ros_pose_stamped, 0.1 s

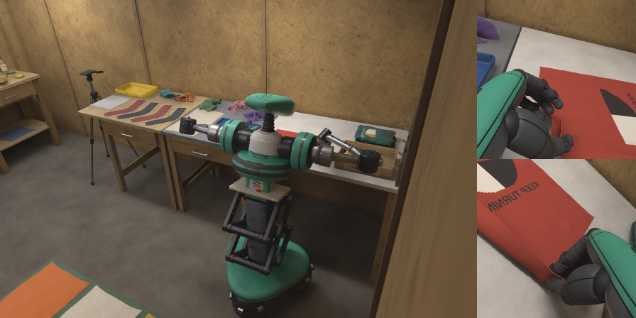R 445 -187 33, 4 8 -100, 98 18 6, 0, tips 15 44 124, 22 51 126, 3 48 126, -13 47 121, -27 49 109. L 486 184 50, 27 -77 -58, -96 -24 -14, 36, tips 15 -22 124, 21 -72 125, 4 -73 125, -12 -69 122, -28 -72 110. Base. Camera -1386 -655 1164, 74 42 -53, 46 -88 -5
right_pose: {position: {x: 0.4454, y: -0.1873, z: 0.0331}, orientation: {x: -0.640, y: -0.767, z: -0.045, w: 0.008}}
right_gripper: {position: 0.0000}
right_thumb: {thumb_x: 0.0145, thumb_y: 0.0441, thumb_z: 0.1238}
right_index: {index_x: 0.0220, index_y: 0.0513, index_z: 0.1260}
right_middle: {middle_x: 0.0034, middle_y: 0.0475, middle_z: 0.1256}
right_ring: {ring_x: -0.0127, ring_y: 0.0472, ring_z: 0.1211}
right_little: {little_x: -0.0273, little_y: 0.0488, little_z: 0.1090}
left_pose: {position: {x: 0.4860, y: 0.1841, z: 0.0501}, orientation: {x: 0.680, y: -0.573, z: 0.396, w: 0.230}}
left_gripper: {position: 0.0358}
left_thumb: {thumb_x: 0.0154, thumb_y: -0.0219, thumb_z: 0.1245}
left_index: {index_x: 0.0208, index_y: -0.0725, index_z: 0.1253}
left_middle: {middle_x: 0.0042, middle_y: -0.0730, middle_z: 0.1250}
left_ring: {ring_x: -0.0122, ring_y: -0.0690, ring_z: 0.1218}
left_little: {little_x: -0.0281, little_y: -0.0724, little_z: 0.1103}
base: {forward: 0.0000, left: 0.0000, turn_left: 0.000}

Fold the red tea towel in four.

right_pose: {position: {x: 0.4453, y: -0.1873, z: 0.0332}, orientation: {x: -0.640, y: -0.767, z: -0.044, w: 0.008}}
right_gripper: {position: 0.0004}
right_thumb: {thumb_x: 0.0187, thumb_y: 0.0726, thumb_z: 0.1088}
right_index: {index_x: 0.0192, index_y: 0.0317, index_z: 0.1171}
right_middle: {middle_x: 0.0049, middle_y: 0.0382, middle_z: 0.1203}
right_little: {little_x: -0.0272, little_y: 0.0488, little_z: 0.1090}
left_pose: {position: {x: 0.4779, y: 0.2047, z: 0.0541}, orientation: {x: 0.676, y: -0.581, z: 0.388, w: 0.233}}
left_gripper: {position: 0.0462}
left_thumb: {thumb_x: 0.0154, thumb_y: -0.0170, thumb_z: 0.1243}
left_index: {index_x: 0.0208, index_y: -0.0780, index_z: 0.1251}
left_middle: {middle_x: 0.0042, middle_y: -0.0771, middle_z: 0.1249}
left_ring: {ring_x: -0.0122, ring_y: -0.0772, ring_z: 0.1220}
left_little: {little_x: -0.0271, little_y: -0.0797, little_z: 0.1091}
